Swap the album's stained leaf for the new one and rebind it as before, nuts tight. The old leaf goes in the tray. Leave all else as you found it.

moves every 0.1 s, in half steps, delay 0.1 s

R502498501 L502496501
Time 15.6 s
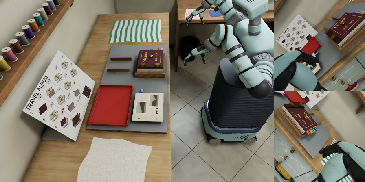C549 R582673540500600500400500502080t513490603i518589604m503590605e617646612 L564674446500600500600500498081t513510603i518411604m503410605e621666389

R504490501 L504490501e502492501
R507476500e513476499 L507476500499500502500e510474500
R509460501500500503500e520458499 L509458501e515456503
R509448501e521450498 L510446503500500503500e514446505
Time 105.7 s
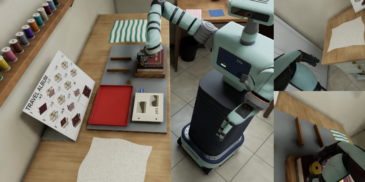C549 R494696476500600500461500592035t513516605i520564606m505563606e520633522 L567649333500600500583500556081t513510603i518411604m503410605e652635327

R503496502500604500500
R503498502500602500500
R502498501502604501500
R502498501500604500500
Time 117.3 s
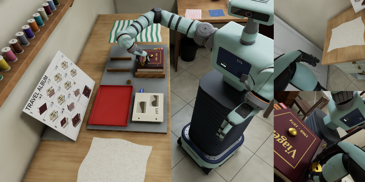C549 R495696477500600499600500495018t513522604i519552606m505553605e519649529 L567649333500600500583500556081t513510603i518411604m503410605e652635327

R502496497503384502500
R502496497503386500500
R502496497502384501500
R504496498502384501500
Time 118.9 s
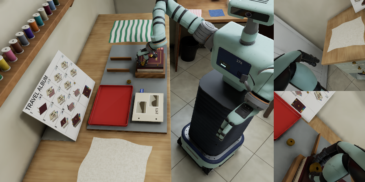C549 R494695476499600501406499533017t512523604i520552605m505554606e531635540 L567649333500600500583500556081t513510603i518411604m503410605e652635327

hold
hold
R503476502
R503458502500506500500
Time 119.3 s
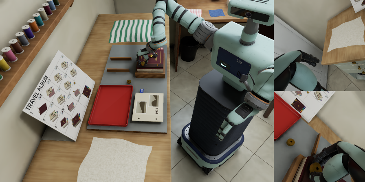C549 R494694476499600501406499534017t511523604i520552605m505554606e531635541 L567649333500600500583500556081t513510603i518411604m503410605e652635327

R497462500500534500500t502519494i499490497m500489495
R488476496500566500500t502515496i499493498m500490496
R481488492499584502500t503518494i499492497m500489495
R478496489499590502500t503521493i498491496m499488494e463476420
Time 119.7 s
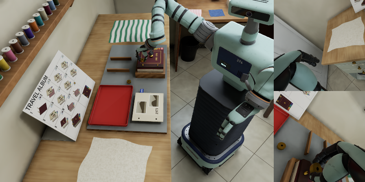C549 R493688476500600500418500557017t510522604i520551605m505554606e528632535 L567648333500600500583500556081t513510603i518411604m503410605e652635327

R480496491502592501500t504523492i498490496m499487494
R485494494502592501500
R485496497499594502500e477496435
R482498497499592502500e480502442
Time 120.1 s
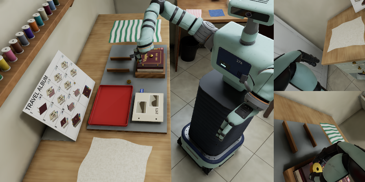C549 R488688474500600500484500599017t511522604i520551605m505554605e520628516 L567649333500600500583500556081t513510603i518411604m503410605e652634327

R481498496500590503500e482506446
R480498493502590501500
R480496493500590500500
R481498496499590502500e485520470
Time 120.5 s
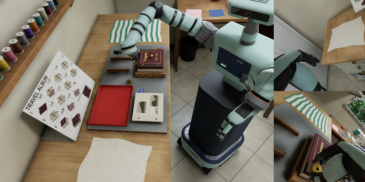C549 R484688473500600501545499589017t511522604i520551605m505554605e517629508 L567649333500600500583500556081t513510603i518411604m503410605e652635327

R477500498499592502500e487522476
R471500496499592502500e482536480
R463502496500590503500e482546484
R458504497500590503500e483550490
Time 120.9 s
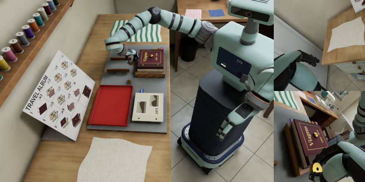C549 R478688471500600501593500538017t511522604i520551605m505554605e514635503 L567649333500600500583500556081t513510603i518411604m503410605e652634327

R455506498499592502500t505523492e486552495
R457506499498592503500e490546507
R457506499498592503500
R458510500499590502500
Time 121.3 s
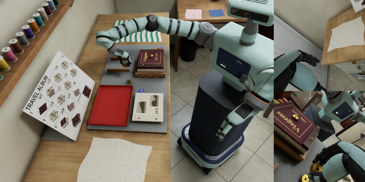C549 R468690470500600501595500468016t513523604i520551605m505554605e511645503 L567649333500600500583500556081t513510603i518411604m503410605e652635327

R464534499499584502500
R472558498498576503500t501523492
R484574498498554503500
R494580501498532503500
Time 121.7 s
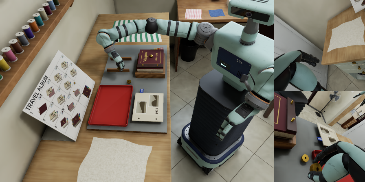C549 R459700470501600501552500415016t514523604i520551605m504553605e512656514 L567649333500600500583500556081t513510603i518411604m503410605e652634327

R502566501499516504500
R506546499499508504500
R504530498
R503520500
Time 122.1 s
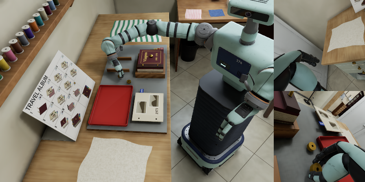C549 R458713470500600501541501409016t513523604i520550605m504553605e512661518 L567649333500600500583500556081t513510603i518411604m503410605e652634327

Rt500516495i499494498m500491496
hold
R504496501500500500500
Rt500516495
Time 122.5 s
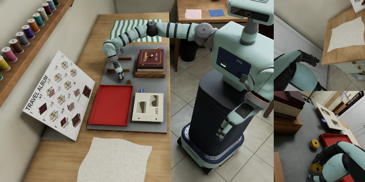C549 R458716470499600500541501409017t513523604i520551605m504554605e512663518 L567649333500600500583500556081t513510603i518411604m503410605e652634327

hold
hold
hold
hold
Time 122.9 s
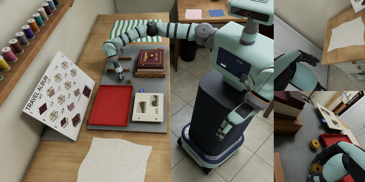C549 R458716470499600500541501409017t513523604i520551605m505554605e512663518 L567649333500600500583500556081t513510603i518411604m503410605e652634327

R503496500
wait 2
Rt500512497i499496499m500493497
R503498500500502500500t500504499i500499500m500498499
Rt500499500i500501500m500501500
R504496501t500499500i500501500m500501500
R504494501500502500500t500499500i500502500m500502500
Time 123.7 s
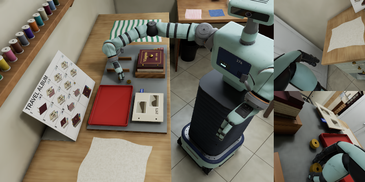C549 R458717469500600500540501408019t512521604i520552605m505555605e512663518 L567649333500600500583500556081t513510603i518411604m503410605e652634327

R503492500t500498500i500502500m500502500
R503478500500504500500t500495500i500507500m500506500
R504458501500506500500t500490500i500513500m500510500
R504432501499510502500t500493500
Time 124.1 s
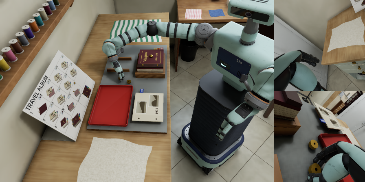C549 R458715469500600501538501408025t512519604i520555605m505558605e513662519 L567649333500600500583500556081t513510603i518411604m503410605e652634327

R504414501500514500500m501506500
R511404505500518500500
R525408513500520500500i500501500
R551436529500518500500
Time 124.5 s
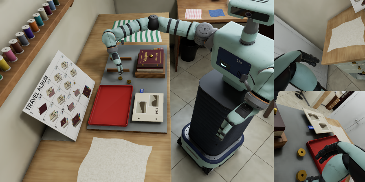C549 R460695470499600501527501404042t512512604i520566605m505567605e517651526 L567649333500600500583500556081t513510603i518411604m503410605e652634327

R575464543498518499500
R586482551498518499500
R589492554498518499500
R591494552500518497500
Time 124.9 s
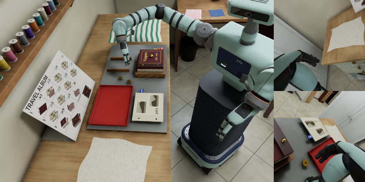C549 R473688478499600501514501401042t512512604i520566605m506567605e528646542 L567649333500600500583500556081t513510603i518411604m503410605e652634327

R589494551500516497500
R589494551500516497500
R589496551500516497500
R585498550498516499500
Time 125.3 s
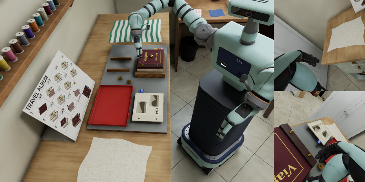C549 R493687489499600501500501400042t512512604i520566605m506567605e549634555 L567649333500600500583500556081t513510603i518411604m503410605e652635327

R574504545500514497500e585474521
R548516529501508498500e548492512
R521526512
R505520503
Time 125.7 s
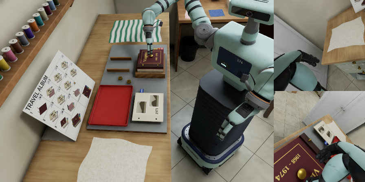C549 R508690499499600500490500400042t512512604i520566605m506567605e567628560 L567649333500600500583500556081t513510603i518411604m503410605e652635327

hold
hold
R504496501500502500500
hold
